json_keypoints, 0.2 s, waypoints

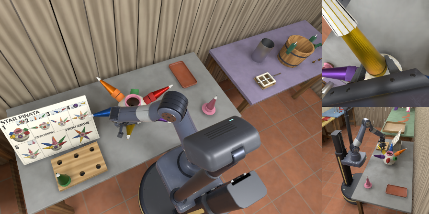R 398 220 146, 10 -34 -93, 32 90 -30, 54. Base. Camera -103 433 1275, 41 -32 -86, -45 -89 12
{"arm": {"points": [386.0, 261.5, 257.7, 386.2, 186.7, 156.8, 409.9, 253.5, 134.6]}, "base": [0.0, 0.0, 0.000]}

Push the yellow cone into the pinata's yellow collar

{"arm": {"points": [387.8, 260.6, 255.9, 386.0, 178.3, 157.5, 415.2, 259.5, 130.6]}, "base": [0.3, 0.1, -0.001]}
